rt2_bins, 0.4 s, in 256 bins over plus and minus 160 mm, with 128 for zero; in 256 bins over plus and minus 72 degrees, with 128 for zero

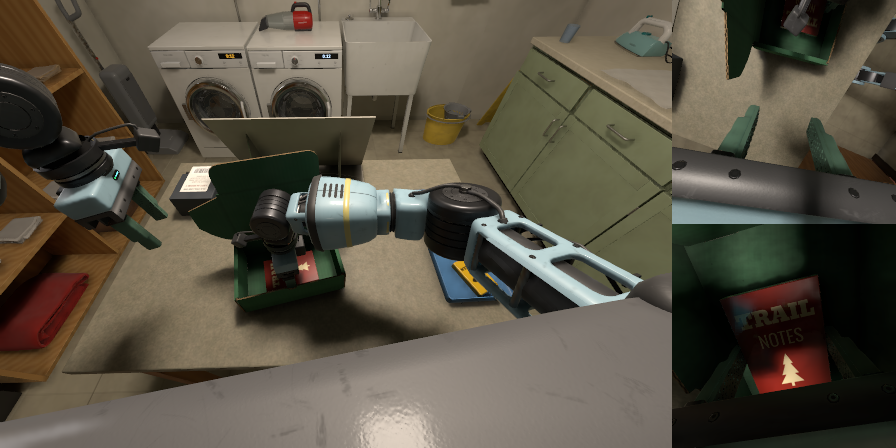R 457 47 27, -1 1 -100, 100 8 -1, 85. L 455 242 246, -1 -14 -99, -100 -8 2, 54. Base. Head -10 52. Camera 151 -13 576, 61 -11 -78, -18 -98 0

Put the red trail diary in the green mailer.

0 128 128 123 128 128 128 73 128 128 128 128 128 128 130 128 128 128 128 128
